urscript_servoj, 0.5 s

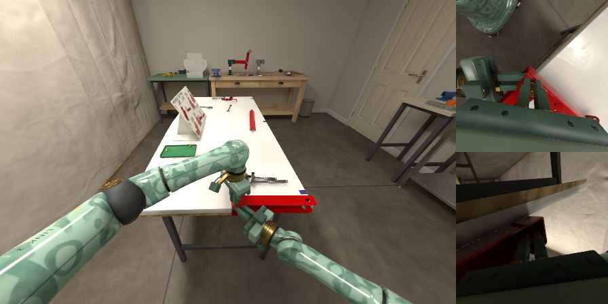R joints 29 32 -56 95 44 11 -16, 528 -35 37, 68 73 1, -73 68 -2, 10. L joints 81 2 -75 69 107 -117 45, 531 -22 71, 0 -1 -100, 85 53 -1, 10. Torso joints 280. Base. Head 0 35. Camera 178 0 532, 82 0 -57, 0 -100 0
servoj([0.5088, 0.5618, -0.9694, 1.6653, 0.7740, 0.1913, -0.2860]) # right
rq_move(232) # right
servoj([1.4064, 0.0369, -1.3104, 1.2120, 1.8600, -2.0479, 0.7822]) # left
rq_move(232) # left
set_torso([0.280])
set_base([0.000, 0.000, 0.0000])
set_head([0.0010, 0.6118])

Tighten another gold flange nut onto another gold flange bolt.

servoj([0.5091, 0.5610, -0.9690, 1.6640, 0.7732, 0.1933, -0.2870]) # right
rq_move(255) # right
servoj([1.3767, 0.0201, -1.2579, 1.1925, 1.8361, -2.1000, 0.1900]) # left
rq_move(202) # left
